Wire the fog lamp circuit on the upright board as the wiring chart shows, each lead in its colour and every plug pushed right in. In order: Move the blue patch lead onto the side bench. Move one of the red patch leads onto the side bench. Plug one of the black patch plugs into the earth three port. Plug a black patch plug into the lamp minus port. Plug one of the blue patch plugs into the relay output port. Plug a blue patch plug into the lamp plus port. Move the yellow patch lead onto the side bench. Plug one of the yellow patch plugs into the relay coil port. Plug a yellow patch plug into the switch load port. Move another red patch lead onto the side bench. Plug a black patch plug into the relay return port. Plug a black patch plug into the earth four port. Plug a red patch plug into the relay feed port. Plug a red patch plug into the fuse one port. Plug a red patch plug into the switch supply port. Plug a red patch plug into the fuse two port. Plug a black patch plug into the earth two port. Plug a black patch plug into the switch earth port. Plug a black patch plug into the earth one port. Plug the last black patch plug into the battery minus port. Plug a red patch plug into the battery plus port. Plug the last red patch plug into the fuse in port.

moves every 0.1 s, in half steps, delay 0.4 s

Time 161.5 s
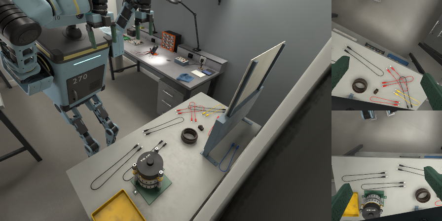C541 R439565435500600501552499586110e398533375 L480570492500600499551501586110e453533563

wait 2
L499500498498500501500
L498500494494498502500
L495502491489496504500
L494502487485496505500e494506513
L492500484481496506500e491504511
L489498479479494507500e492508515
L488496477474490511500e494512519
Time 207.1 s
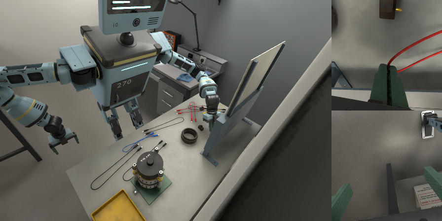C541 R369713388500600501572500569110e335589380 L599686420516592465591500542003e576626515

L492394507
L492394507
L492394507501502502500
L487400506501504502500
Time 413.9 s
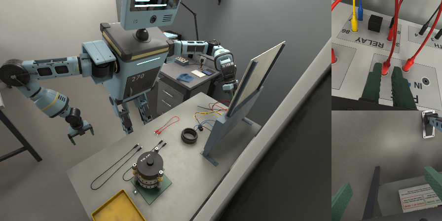C541 R387712406500600501572500570110e353589397 L624638440537586464569500572017e599589536

L503500497491468486500
L511502488488478477500
L508500491493490485500
hold
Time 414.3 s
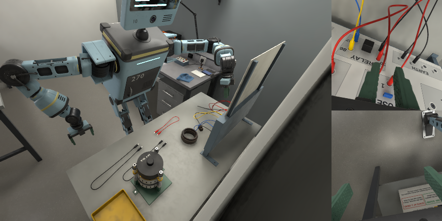C541 R387712406500600501572500570110e353589397 L615635450527595483554500584022e599585536

L500500500
hold
hold
hold
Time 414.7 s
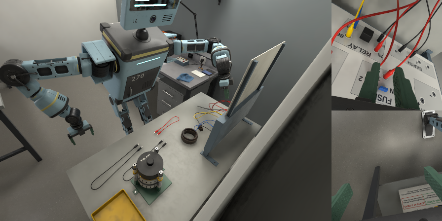C541 R387712406500600501572500570110e353589397 L617635448540590482542500591022e599585535

L501502502
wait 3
B500499500
B500494500
B500486500
L497498497499500498500 B500479499
B500473499
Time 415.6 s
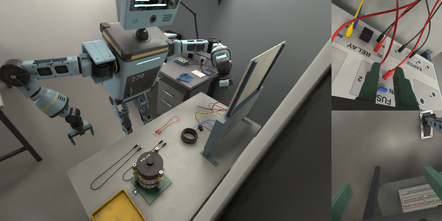C541 R387712406500600501572500570110e353589397 L617636448540590482543500590022e599585536

B500469500
B500469500
B499471500
B499474500
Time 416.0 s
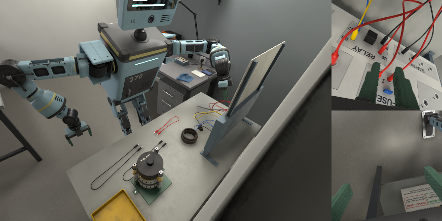C541 R383712402500600500572500569110e350589394 L613636445540590481543500590022e595585532

B500479500
B500487500
hold
hold
